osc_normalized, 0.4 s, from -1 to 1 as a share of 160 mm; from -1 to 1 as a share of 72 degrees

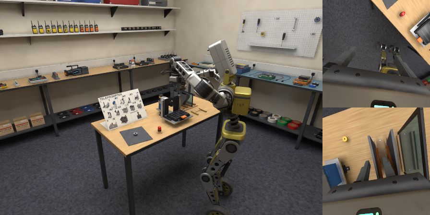R 559 -444 154, 32 -14 -94, -46 -89 -2, 36. L 350 300 437, 0 0 -100, 0 -100 0, 110. Base. Camera -51 1502 874, 36 -85 -39, -92 -38 -1

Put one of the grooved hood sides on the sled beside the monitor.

[0.000, -0.001, -0.004, 0.004, 0.002, 0.000, 1.00, 0.000, 0.000, 0.000, 0.000, 0.000, 0.000, -1.00, 0.000, 0.000, 0.000]
